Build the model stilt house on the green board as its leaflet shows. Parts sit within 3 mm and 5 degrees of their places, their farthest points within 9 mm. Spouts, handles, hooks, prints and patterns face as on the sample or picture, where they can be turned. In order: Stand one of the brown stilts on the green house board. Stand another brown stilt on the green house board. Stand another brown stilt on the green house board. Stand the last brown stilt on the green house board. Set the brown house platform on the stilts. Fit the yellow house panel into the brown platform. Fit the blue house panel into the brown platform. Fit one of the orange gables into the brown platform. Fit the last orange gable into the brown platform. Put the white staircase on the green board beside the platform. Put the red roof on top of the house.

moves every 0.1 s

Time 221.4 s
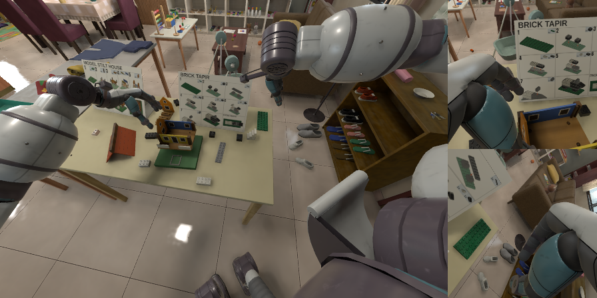C555 R557591378542590495510500600014t522534653i523582655m509554592e643530328 L428607372550587496499496400096t521500653i530384655m506384654e367589242 E470555

L500469500
L500479500
L500488500
L501496500
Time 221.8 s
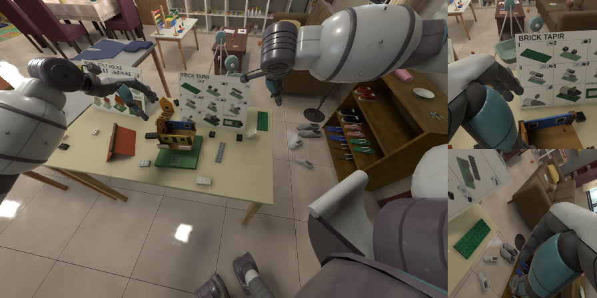C555 R557592378542590495510500600014t522534653i523582655m509554592e643531328 L428598372549587496499496400096t521500653i530384655m506384654e366585244 E470555

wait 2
L500500500
hold
Lt500502500i501497500m500498500
Lt500506500i502494501m501494501
Lt500511499i503492500m502490500
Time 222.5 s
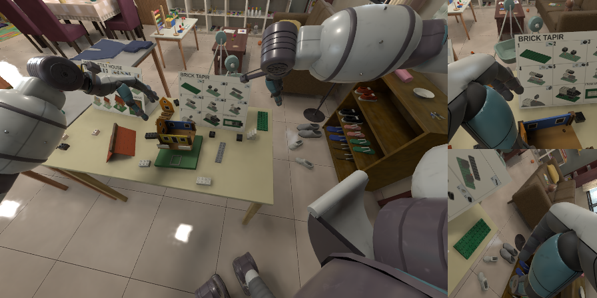C555 R557591378542590495510500600014t522534653i523582655m509554592e643530328 L428597372550587495499496400102t521503653i531380655m506382654e366585244 E470555

Lt501511498i503491499m503489500
Li502493499m502492500
hold
Lt500501500
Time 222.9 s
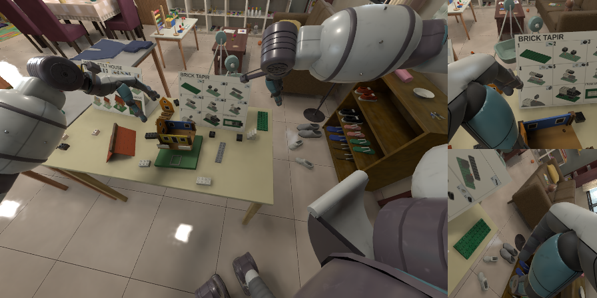C555 R557591378542590495510500600014t522534653i523582655m509554592e643530328 L428597372550587495499496400119t522514651i534371654m508370655e366585244 E470555

hold
hold
hold
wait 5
L499501505500501502500t500492502i500503501m501502500
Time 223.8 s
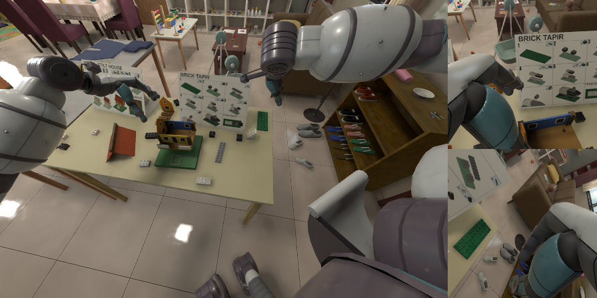C555 R557591378542590495510500600014t522534653i523582655m509554592e643530328 L428597372550587495499496400119t521514652i534372654m508370655e366585244 E470555

L498502511500501504500t500489502i500506501m501506500
L498504522501502508500t500487501i500509500m500509500
L496508532502502511500t500488500i500509499m500511500e509487527
L495510543503503515500t500490500i500508499m500511500e514483536
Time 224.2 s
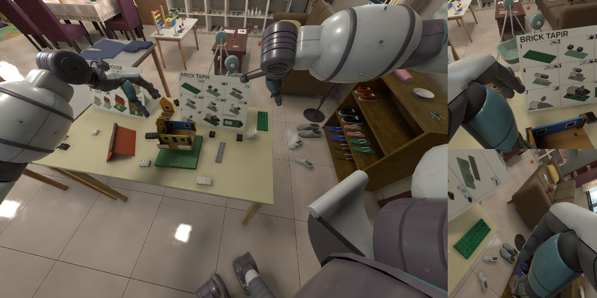C555 R557591378543590496510500600014t522534653i523582655m509554592e643530328 L427599380541591495496496400098t522499654i533383655m509379655e369582252 E470555

L494512550503504518500t500491500i500509500m500511500e519481541
L494512553504504520500t500490500i500510500m500510500
L494513553504504520500t500489500i500510500m500510500
L494513553504504520500t500490500i500510500m500511500
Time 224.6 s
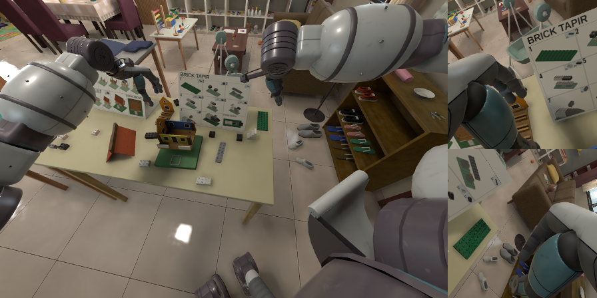C555 R557591377543590495510500600014t522534653i523582655m509554592e643530328 L424604398519598497492499400076t522489654i533393655m509391655e379574269 E470555

L494513553504504520500t500491500i500511500m500511500
L494515551505504520500t500492500i500511500m500511500
L494518549505505520500t500492500i500511500m500511500e535484535
L495522545504505521500t500491500i500511500m500511500
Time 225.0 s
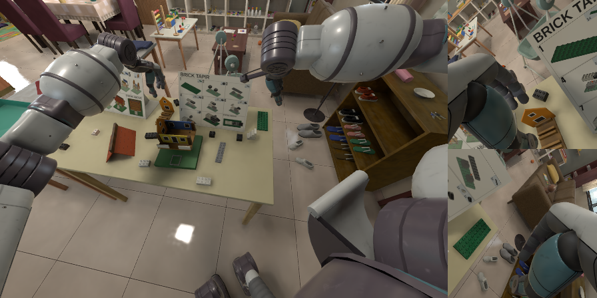C555 R557591377543590495510500600014t522534653i523582655m509554592e643530328 L420611422489599502484500401049t522476654i533408655m509407655e393567285 E470555

L496523541504504520500t500491500i500511500m500511500
L498528532504504519500t500490500i500511500m500511500
L498529523504504517500t500489500i500506500m500511500
L499525512503503512500t500496500i500506500m500506500
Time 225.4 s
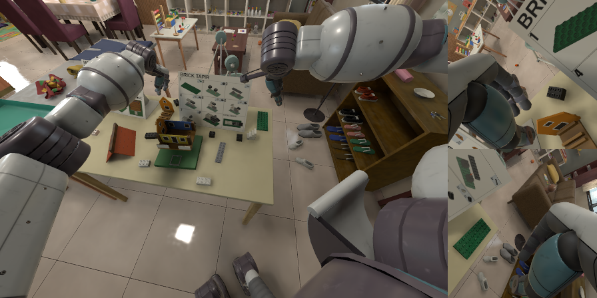C555 R557591378543590495510500600014t522534653i523582655m509554592e643530328 L418620435467594506479499402026t522466654i533420655m509419655e408565295 E470555

L500517505503501507500t500496500m500504500
L500509501t500498499i500502499m500502499
Lt500493498i500503499m500503499
L500500500500501500500t500499500i500501500m500501500
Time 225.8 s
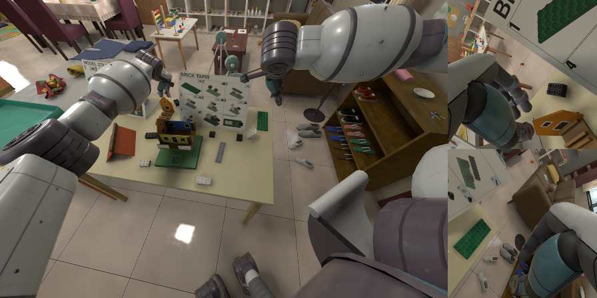C555 R557591378543590495510500600014t522534653i523582655m509554592e643530328 L418626437459591510478500403014t522460653i533425654m509426654e410568296 E470555

Lt500497500i500502500m500501500
Lt500495499i500503499m500502499
L500501500t499500500i500499500m500499500
L500505500
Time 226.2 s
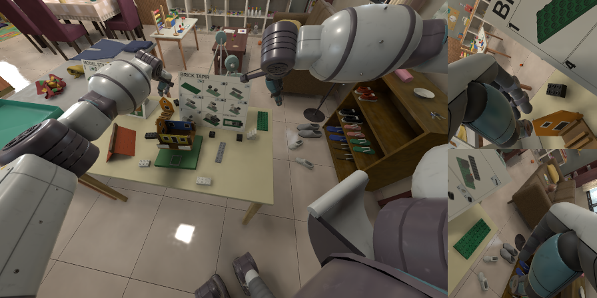C555 R557591378542590495510500600014t522534653i523582655m509554592e643530328 L418626437459591510477500403008t522456652i533427654m509427654e410568295 E470555

L500511500500499500500t500503501
L500520500
L500525500t500499500i500501500m500501500
L499524500t500495500i500504500m500505500
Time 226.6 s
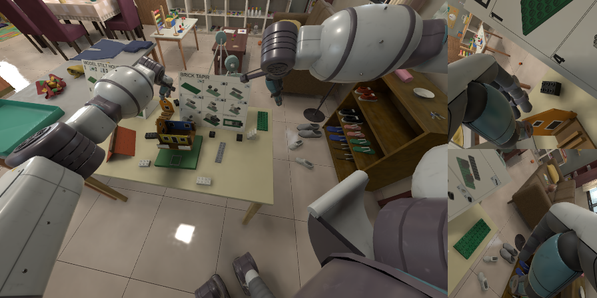C555 R557591378542590495510500600014t522534653i523582655m509554592e643530328 L418633437459591509478500403013t521458653i533425654m509425654e412571296 E470555

L499516501t500495500e504503501
L499508500500499500500t500495500i500504500m500505500
Lt500496500i500504500m500505500
Lt500498500i500504500m500505500
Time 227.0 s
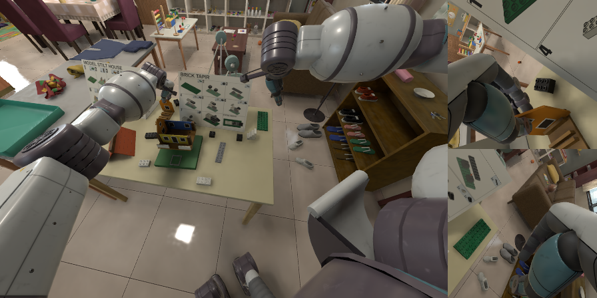C555 R557591378542590495510500600014t522534653i523582655m509554592e643530328 L418637437459591509479500402003t521454653i534430655m509431655e414572296 E470555

Lt500501500i500505500m500499500
Lt500495499i500501500m500502499
Lt501488496i499502498m499504497
Lt502482494i499505497m499508496
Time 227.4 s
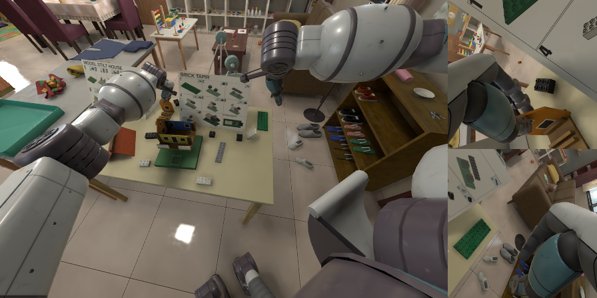C555 R557591378542590495510500600014t522534653i523582655m509554592e643530328 L418637437459591509478500402001t521453654i534431655m509432655e413572296 E470555

Lt502483494i498507497m499508496
hold
hold
L500494500
L500488500
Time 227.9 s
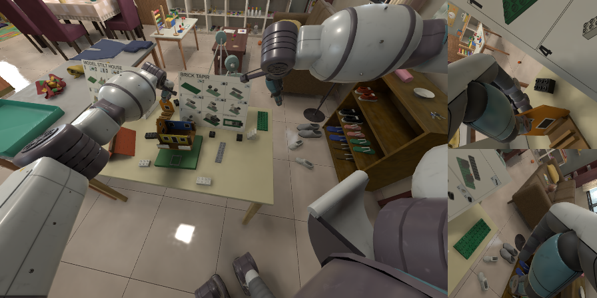C555 R557591378542590495510500600014t522534653i523582655m509554592e643530328 L418637437459591509478500402000t521452653i533431654m509432654e413571296 E470555

L500481500500502500500
L501476498500505500500
L502468494500510500500
L505463489500516500500
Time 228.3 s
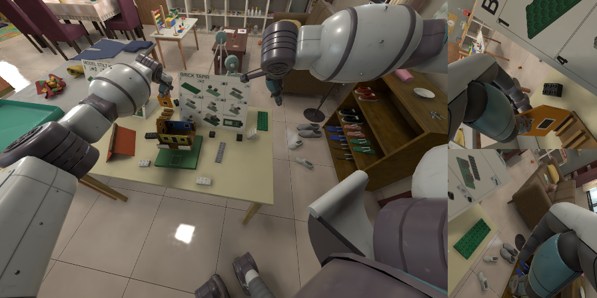C555 R557591378542590495510500600014t522534653i523582655m509554592e643530327 L418627437460591512471500404000t521452653i533431654m509432654e408568294 E470555

L509463483500519500500
L513466478499520499500e468491482
L517471473499520499500e468492480
L520475469499520499500e470495479
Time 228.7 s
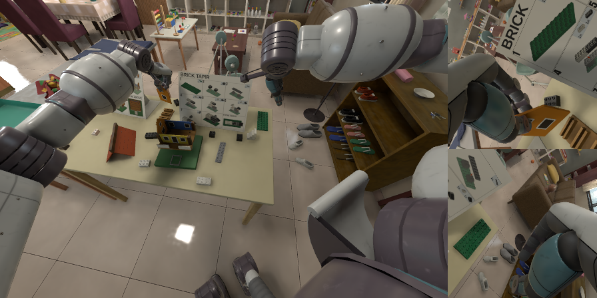C555 R557591378542590495510500600014t522534653i523582655m509554592e643530328 L423613429464590523446500416000t521452653i533431654m509432654e395565287 E470555

L523481464499520499500e472500478
L524483462499521499500e474501478
L526486459499521499500e477502478
L527487458499520499500e479503479
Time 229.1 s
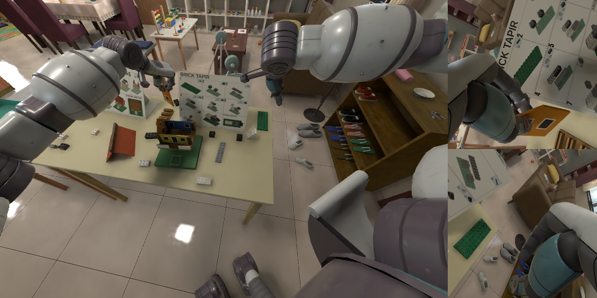C555 R557591378542590495510500600014t522534653i523582655m509554592e643530328 L433605414472590533424500435000t521452653i533431654m509432654e383565277 E470555

L528489457499520499500e482503480
L528490457499521500500e484503482
L528488458499521500500e486501484
L527490457498520499500e488502486
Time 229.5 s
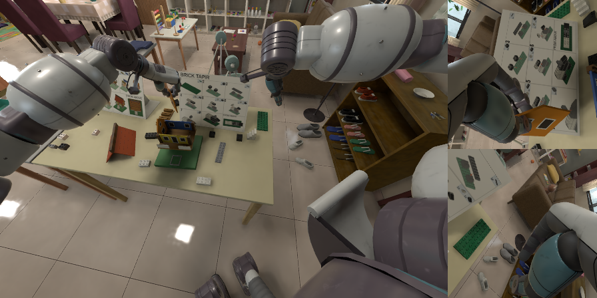C555 R557591378542590495510500600014t522534653i523582655m509554592e643530328 L445600397482590540409500459000t521451653i533431654m509432654e376566269 E470555

L528490458498520499500e491502488
L527490459499521499500e493502490
L527493460499521499500
L525497461498520500500
